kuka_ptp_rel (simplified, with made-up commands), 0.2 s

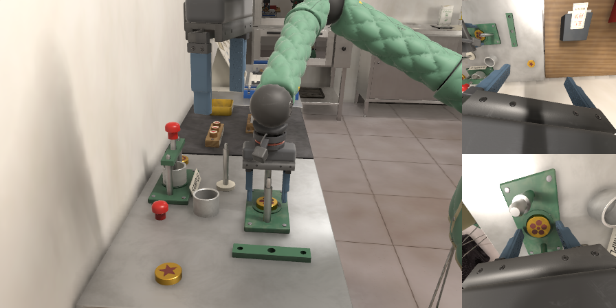R joints 118 8 -110 109 -68 68 -14, 580 189 42, 0 0 -100, 96 28 0, 66. L joints 0 123 21 109 127 -96 27, 566 499 351, 0 0 -100, 0 100 0, 110. Torso joints 486. Camera 360 1013 491, 32 -87 -38, -94 -35 1

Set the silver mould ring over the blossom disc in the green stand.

R: PTP_REL {A1 0.90, A2 -0.02, A3 1.31, A4 -3.00, A5 2.33, A6 2.39, A7 -3.76}
L: PTP_REL {A1 -0.01, A2 0.06, A3 0.05, A4 -0.13, A5 0.07, A6 -0.08, A7 -0.07}
SET_torso({t1 -1.3})
